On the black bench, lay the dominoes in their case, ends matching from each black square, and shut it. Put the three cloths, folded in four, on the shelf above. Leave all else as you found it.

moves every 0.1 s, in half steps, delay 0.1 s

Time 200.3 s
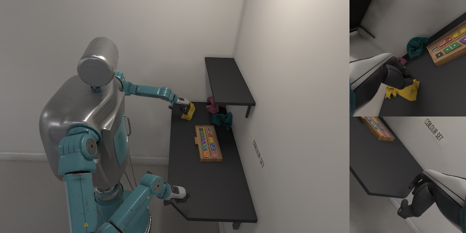C537 R509720381499600500597500524023t516521606i516573608m506544574e442673316 L526718545520598506407521469000t513459623i522452625m504450625e424679556

Lt501497499
hold
Li500498500
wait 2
L501502508499500503500t501498499i501497500m501500500
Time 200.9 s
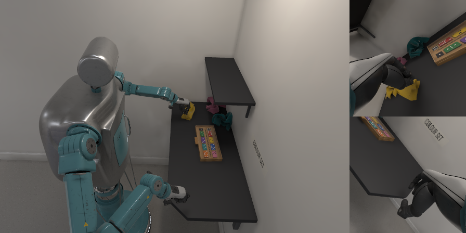C537 R509720381500600500597500524023t516521606i516573608m506544574e442673316 L526718546520598506407521468000t513459623i522452625m504450625e424679556

L505502520498500505500t500507500i502486503m500491501
L509504531498502510500t500520501i502476502m500483501
L511504539497502512500t500526501i502472502m500474501
L513504543497502512500i500478499
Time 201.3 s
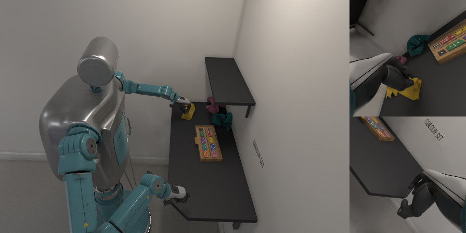C537 R509720381500600500597500524023t516521606i516573608m506544574e442673316 L527719550515599505406516469008t513466624i523442628m504443625e426676558

L513506543497502512500t501511500i498488498
L510510542496500511500t501503499i498496498m500496499
L509514540496500511500t501500500
L508518538497500508500
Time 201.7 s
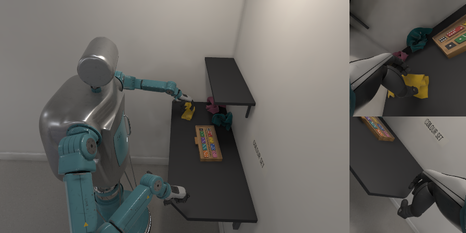C537 R509720381500600500597500524023t516521606i516573608m506544574e442673316 L529721558507600502405507469048t514485624i522421626m504423626e431671561

L507520536499500507500i499500500
L504520529498500505500i499501500
L504516518t501499500
L502508510499500503500
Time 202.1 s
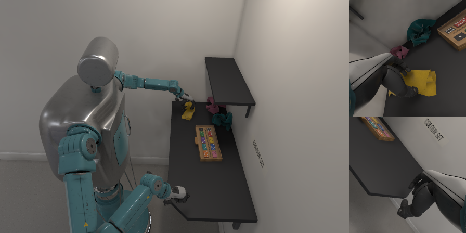C537 R509720381500600500597500524023t516521606i516573608m506544574e442673316 L530725566501600500405501469048t514485624i521422626m504423625e434670562

L502502504501500502500
L500500500
hold
hold
